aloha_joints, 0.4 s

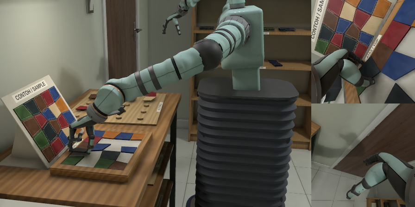R joints 31 142 -25 140 102 -51 90, 360 -375 275, 0 0 -100, 91 -42 0, 81, tips 13 -10 103, 18 89 104, 3 90 105. L joints 27 85 -42 69 103 -30 -15, 491 633 36, 6 24 -97, -99 10 -4, 29, tips 13 -10 104, 13 -66 106, 5 -37 54. Torso joints 251. Base. Camera 88 1537 486, 18 -94 -30, -98 -18 0
[0.469, 1.483, -0.726, 1.203, 1.803, -0.528, -0.266, 0.36, 0.013, -0.010, 0.104, 0.013, -0.066, 0.106, 0.005, -0.037, 0.054, 0.548, 2.470, -0.437, 2.436, 1.779, -0.891, 1.577, 1.00, 0.013, -0.010, 0.103, 0.018, 0.089, 0.104, 0.003, 0.090, 0.105, 0.251, 0.000, 0.000, 0.000]

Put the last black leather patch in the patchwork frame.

[0.469, 1.483, -0.726, 1.203, 1.804, -0.528, -0.266, 0.37, 0.013, -0.009, 0.104, 0.013, -0.068, 0.106, 0.005, -0.037, 0.055, 0.548, 2.470, -0.437, 2.436, 1.779, -0.891, 1.577, 1.00, 0.013, -0.010, 0.103, 0.018, 0.089, 0.104, 0.003, 0.090, 0.105, 0.251, 0.000, 0.000, 0.000]
